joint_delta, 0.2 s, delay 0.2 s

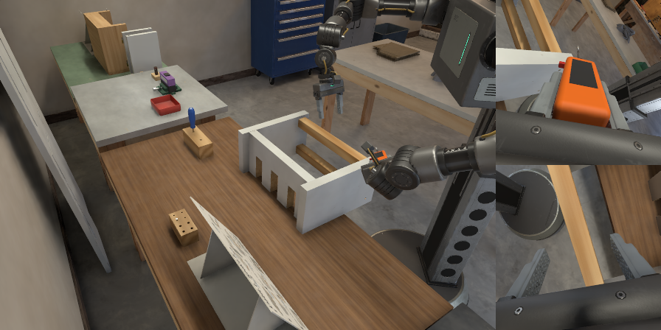R joints 92 12 -106 89 -60 17 45, 492 -20 289, -20 28 -94, 83 56 0, 78. L joints 74 76 -108 105 -29 53 58, 357 316 308, -13 -93 -35, -90 -4 44, 42. Torso joints 894. Base. Camera 620 1243 937, 13 -80 -59, -99 -15 -1

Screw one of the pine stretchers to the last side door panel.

R498502498494501503493500 L500492501494500502503490 B464498564
